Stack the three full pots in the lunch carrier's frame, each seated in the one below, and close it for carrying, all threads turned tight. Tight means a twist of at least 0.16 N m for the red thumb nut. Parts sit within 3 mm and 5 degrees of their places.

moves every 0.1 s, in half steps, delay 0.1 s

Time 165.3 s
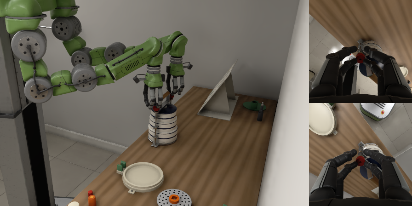C523 R504625546500600500443500582015t518484647i518515646m482516646r482484647e434587525 L531625591500600500557500418015t519515647i518485647m482484647r482516647e456582601

R511498488500384500500e505488497 L483500511500384500500e493514505
R514498491500384500500 L482498508500384500500m500500499
R515498495500384500500 L481498504500382500500
R515500499500384500500e514484501 L479500502500384500500
R514498501500382500500e516492503 L480500496500384502500
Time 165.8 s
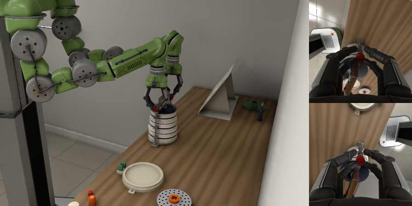C523 R508625544500600500400500502015t518484647i518515646m482516646r482484646e436583524 L527625593501600500600499498015t519515647i518485647m482484646r482516647e454587602

R513502505500382500500 L481504494500384502500
R511504506500398498500 L486504491500398500500
R500508502500476498500 L495508497500476500500
R489508494500562498500 L505510505502562502500m500501500
R481508492500608500500 L513510507502608502500
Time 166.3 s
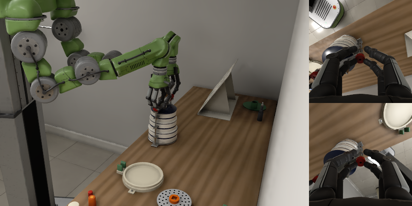C523 R510626545501600500413500451015t518484647i518515646m482515646r482484646e437582525 L525626592501600500587499549015t519515647i518485647m482484646r482516647e453591602

R481508494500618500500m500500501 L515510505502618502500m500501501
R480508498500620500500 L516510501502620500500r500499500
R482506500500622502500r500501501e492520500 L515510499502620500500
R481506504500622502500 L513510495502620500500r500499499
R482506506500620502500r500502501 L514510491500622500500
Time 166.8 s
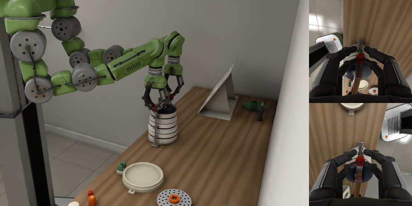C523 R506626545501600500409501541015t518484647i518515646m482516647r482484646e435588524 L529626592500600500591500459015t519515647i518485647m482485646r482517647e455585602

R485508513500620502500 L511510488500622500500
R488506516500616502500 L509508486500616498500
R491504514502596502500 L505504487500596498500e504494493
R494500509502572502500e502504502 L502502490500572498500e503500495
R495500505502540502500e502500500 L501502494500542498500e503502497
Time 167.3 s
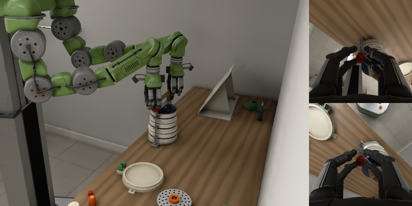C523 R504626548501600500484500599015t518484647i518515646m482516647r482485647e435592526 L531626589500600500516500401015t519515647i518485647m482485646r482516646e456579601

R495500503500516502500 Lm500500501r500498500
hold
Lr500498501
R496500499500498500500 L498502502500498500500m500499501
R497498497500478500500r500500499 L497500503500480500500
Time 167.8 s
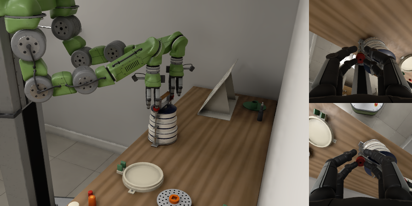C523 R503626548501600499490501600015t518484647i518515646m482516647r482485647e434591526 L531626589500600500510500401015t519515647i518485647m482485647r482515647e456579600

R497494493500452500500 L496496507500454500500
R503494488500422502500 L495496513500422500500
R505496485500398502500 L490498516500398498500
R509498486500386500500r500499500 L487500514500386498500m500500499r500500499
R509498488500384500500 L483500511500384500500r500500499
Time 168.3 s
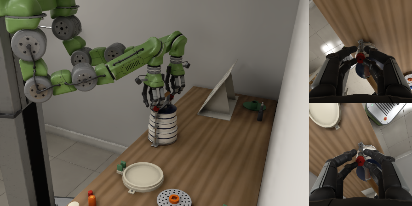C523 R505625545500600499427500568015t518484647i518515646m482516647r482485646e434587525 L530625592501600500573500432015t519515647i518485647m482484647r482515647e456584602

R512498492500384500500e504488499 L482498508500384500500r500500499e493508505
R513498495500384500500e508498500 L480498506500384500500e487498503
R515498497500382500500 L480498500500384500500
R516500501500382500500 L480500498500384500500
R515502505500384500500 L481502492500384500500
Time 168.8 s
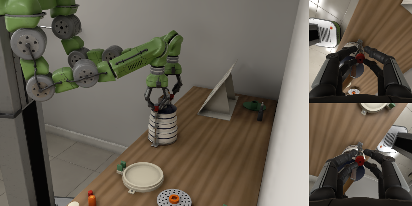C523 R509625544500600499404500470015t518484647i518515646m482516647r482484646e437582524 L526625593501600500596499529015t519515647i518485647m482484647r482515646e452587602

R511506506500400500500e513496505 L484508490500398502500
R500508502500476498500e504512501 L495508497500476500500
R489510496500562498500r500500501 L507508506500562500500
R481510492500608500500 L513508507500608502500
R481510492500618500500 L515508505502618502500m500501501
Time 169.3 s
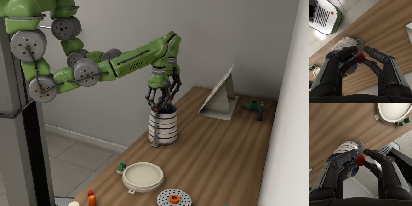C523 R509626545501600500405501470015t518484647i518515646m482516647r482485646e437585525 L525626593501600499595499530015t519515647i518485647m482484646r482515646e453588602

R480510496500620502500e490520498 L516508499502620500500r500500501
R480510498500620502500 L517508496502622500500
R479510502500620502500r500499502 L514508491500622500500m500501500r500501501
R480510506500620502500 L513508488500620500500r500501501
R483510511501622504500 L509508486502620500500
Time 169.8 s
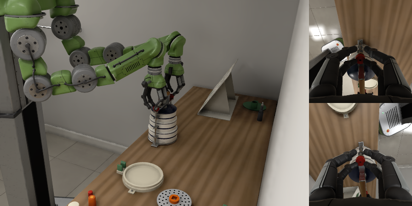C523 R505626546502600500426502567015t518484647i518515646m482516647r482485646e435590525 L530626592500600499574499433015t519515647i518485647m482484647r482515646e455581602

R485510513501620504500 L508508483502620500500m500501500e508490491
R488506516502620502500r500498502 L504504482500620500500e506502491
R491502514500604502500 L499500485500604500500e504502493
R495498505499528504500r500497502 L497498497500528498500m500502500
R496496491499442504500r500496502 L496494509500444498500r500501501
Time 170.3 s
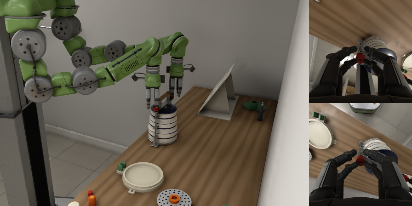C523 R503626549501600499501501600015t518484647i518515646m482516647r482486647e434592526 L531626588500600500499500400015t519515647i518485647m482484647r482516647e457579600

R499498484502396502500 L493494515500396500500
R504498482502386500500 L490496516500384500500
R509498486500384500500r500500499 L487500514500382500500m500499500r500499500
R511498488500382500500r500501498e504488499 L483500511500384500500r500499499e495518505
R512498492500382500500e508498500 L482498508500384500500e491508504
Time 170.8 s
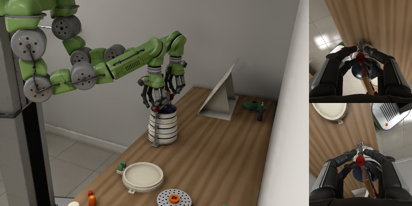C523 R505625545500600500414500552015t518484647i518515646m482516647r482484647e434586524 L529625592500600500586500448015t519515647i518485647m482485647r482516647e455585602

R513498495500384500500r500501499e510504500 L481498504500384500500e487500503
R515498497500384500500e512504501 L480498500500382500500e487498501
R516500501500384500500e512504501 L480500498500382500500e488498499
R515502505500382500500e512504503 L481502494500384502500e488500497
R511504506500398500500e511504504 L483506492500400502500e493502496
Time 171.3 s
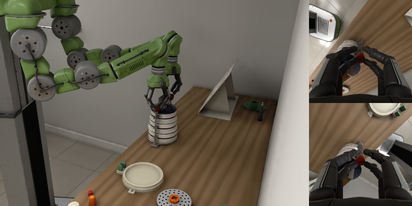C523 R510626545500600500412500452015t518484647i518515646m482516647r482484646e438586525 L525626592501600500588500548015t519515647i518485647m482484647r482516647e451585603

R500508500500476500500 L495508497500476500500e498496500
R489508496500560498500 L505510503500560500500
R483508492500606498500 L513510507502606500500
R481508492500618500500 L515510505502618500500
R482508496500620502500r500501501 L518508502502620500500
